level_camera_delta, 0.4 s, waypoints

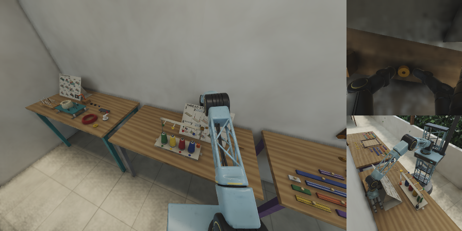R 293 825 940, 4 99 16, -97 0 24, 40, tips 0 -33 176, 30 125 157, 0 30 178, -30 124 157. Base. Camera 827, 0 64 77, 100 0 0

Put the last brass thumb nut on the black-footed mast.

R500501500500500500478t500512500i500499500m500487500r500500501 B500500500
